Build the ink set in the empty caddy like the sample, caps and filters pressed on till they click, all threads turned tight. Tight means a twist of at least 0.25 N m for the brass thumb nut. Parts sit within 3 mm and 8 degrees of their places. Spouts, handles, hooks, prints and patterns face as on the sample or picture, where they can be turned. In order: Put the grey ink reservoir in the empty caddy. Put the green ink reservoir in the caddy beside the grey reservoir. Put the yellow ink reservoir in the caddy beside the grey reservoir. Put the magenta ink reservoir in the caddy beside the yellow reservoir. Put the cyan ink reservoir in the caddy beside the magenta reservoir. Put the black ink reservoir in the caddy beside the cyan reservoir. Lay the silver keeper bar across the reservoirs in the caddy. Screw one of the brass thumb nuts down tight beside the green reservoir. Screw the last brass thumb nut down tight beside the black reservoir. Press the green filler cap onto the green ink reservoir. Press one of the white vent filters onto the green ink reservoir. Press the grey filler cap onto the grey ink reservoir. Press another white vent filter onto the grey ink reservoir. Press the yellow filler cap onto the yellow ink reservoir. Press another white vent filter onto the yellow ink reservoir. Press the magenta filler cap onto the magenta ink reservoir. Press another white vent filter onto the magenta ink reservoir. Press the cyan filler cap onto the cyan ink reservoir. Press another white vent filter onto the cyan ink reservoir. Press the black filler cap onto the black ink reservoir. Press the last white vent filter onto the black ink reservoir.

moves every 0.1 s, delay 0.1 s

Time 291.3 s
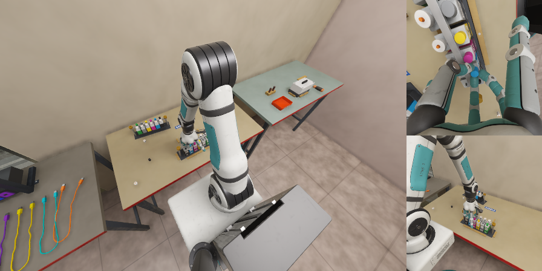C554 R482685371500600500436500423014t500487646i594470644m510512646r491513646l411471645e507535326

Rt500494500i505498497m502504500r497504500l494498497
R501498499t500489500i510496493m505509500r494508500l488496493
R501497499t500487501i513495490m507511501r492511501l487496492
R501495500t500484502m506509501r492510501l487496492
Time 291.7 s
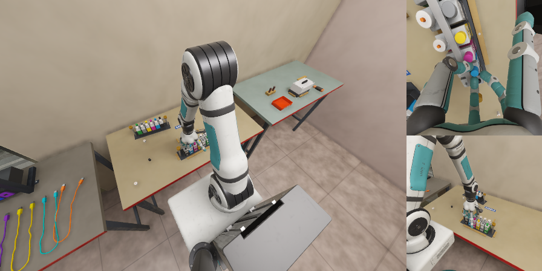C554 R482685371500600500436500423028t500481644i602467638m514519646r486520645l401468639e507535325

R501488500500501500500t500484502i505498496m503505501r493508501l490497493
R498480502500504500500t500484503i504499496r495506501l492497493
R484479504500515500500t500490502i504499496r500500501l495498495
R467483508500527500500t500501500r502497500l496499496
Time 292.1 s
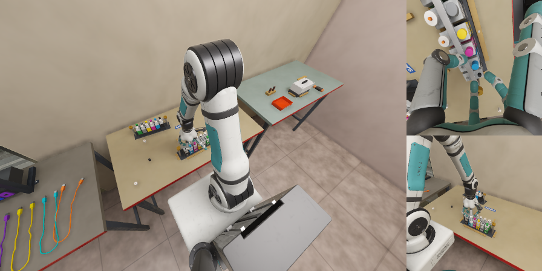C554 R478678372500600500429500430050t500464647i607465634m517524647r480527647l392465634e508533321

R456492511500534500500t500506500i507498493
R453500512500537501500
R453505512500537501500t500504500
R454507512500537500500i504499496
